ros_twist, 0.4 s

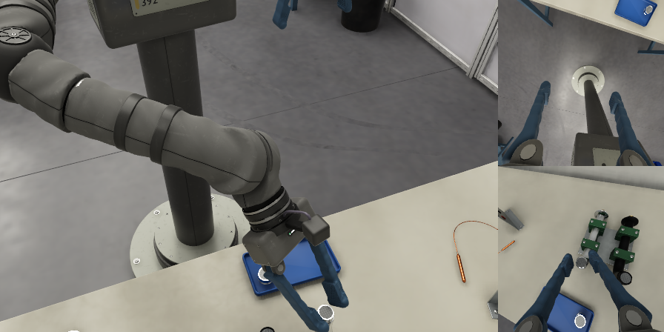R 794 -37 105, 60 24 -77, 38 -93 1, 33. L 374 181 311, 0 0 -100, 0 -100 0, 124. Camera 1003 -263 698, -62 31 -72, 45 89 0

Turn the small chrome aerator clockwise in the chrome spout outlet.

right_twist: {linear: {x: 0.000, y: 0.000, z: 0.000}, angular: {x: 0.00, y: 0.00, z: 0.45}}
right_gripper: {position: 0.033}
left_twist: {linear: {x: 0.000, y: 0.000, z: 0.000}, angular: {x: 0.00, y: 0.00, z: 0.00}}
left_gripper: {position: 0.124}
